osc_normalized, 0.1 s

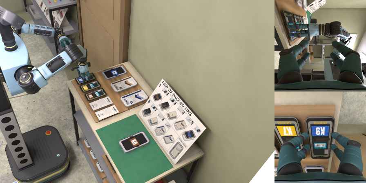R 459 16 32, 0 0 -100, 0 100 0, 57, tips 19 -37 131, 19 37 131, -19 37 131, -19 -37 131. L 431 184 174, 0 -100 0, 0 0 100, 58, tips 19 37 131, 19 -37 131, -19 -37 131, -19 37 131. Base. Camera -41 -1386 1474, 39 56 -73, 86 -51 7

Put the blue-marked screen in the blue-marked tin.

[0.000, 0.000, 0.000, 0.000, 0.000, 0.000, -0.03, 0.000, 0.000, 0.000, 0.000, 0.000, 0.000, 0.000, 0.000, 0.000, 0.000, 0.000, 0.000, 0.000, 0.003, 0.004, 0.000, 0.000, 0.000, -0.05, 0.000, 0.000, 0.000, 0.000, 0.000, 0.000, 0.000, 0.000, 0.000, 0.000, 0.000, 0.000, 0.000, 0.000, 0.000]
